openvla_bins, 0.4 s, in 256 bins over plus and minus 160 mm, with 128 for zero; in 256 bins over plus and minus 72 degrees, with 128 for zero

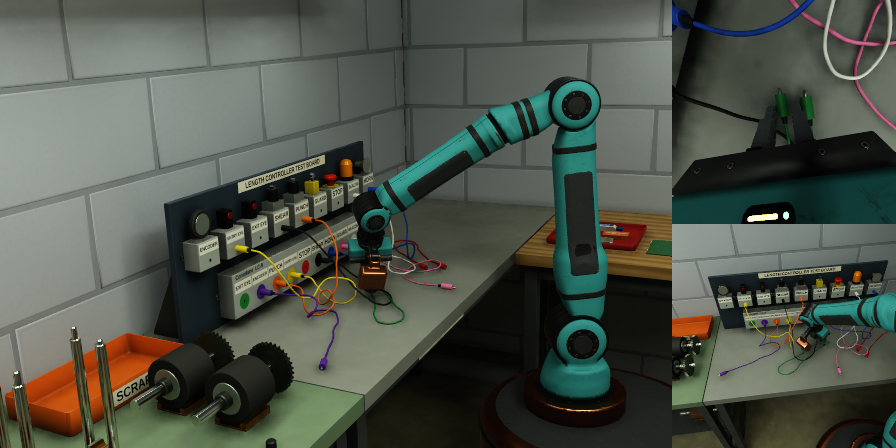R 90 143 2044, 1 77 63, 100 -7 7, 21. Camera 668, -5 -97 -25

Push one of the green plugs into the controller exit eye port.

128 128 128 128 128 128 0
